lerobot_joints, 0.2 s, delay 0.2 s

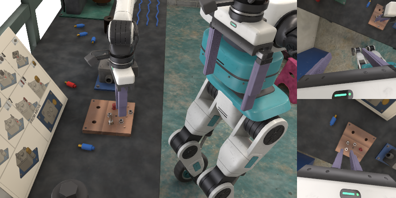R joints 98 -1 -101 63 -78 84 -106, 511 43 70, 0 0 -100, -19 -98 0, 26. L joints -24 125 53 103 127 -103 41, 370 310 305, 0 0 -100, 0 -100 0, 128. Torso joints 342. Base. Camera 802 740 727, -37 -68 -63, -90 44 6
{"right_j1.pos": 98.0, "right_j2.pos": -1.3, "right_j3.pos": -100.8, "right_j4.pos": 62.9, "right_j5.pos": -77.7, "right_j6.pos": 84.0, "right_j7.pos": -106.4, "right_grip.pos": 20, "left_j1.pos": -24.4, "left_j2.pos": 124.9, "left_j3.pos": 53.4, "left_j4.pos": 103.2, "left_j5.pos": 127.1, "left_j6.pos": -102.9, "left_j7.pos": 40.7, "left_grip.pos": 100, "t1.pos": 341.6, "forward.pos": 0.0, "left.pos": 0.0, "turn_left.pos": 0.0}

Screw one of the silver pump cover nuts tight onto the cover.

{"right_j1.pos": 95.0, "right_j2.pos": -1.6, "right_j3.pos": -102.4, "right_j4.pos": 62.7, "right_j5.pos": -79.6, "right_j6.pos": 81.3, "right_j7.pos": -106.2, "right_grip.pos": 20, "left_j1.pos": -24.4, "left_j2.pos": 124.9, "left_j3.pos": 53.4, "left_j4.pos": 103.2, "left_j5.pos": 127.1, "left_j6.pos": -102.9, "left_j7.pos": 40.7, "left_grip.pos": 100, "t1.pos": 341.6, "forward.pos": -0.1, "left.pos": 0.0, "turn_left.pos": 0.0}
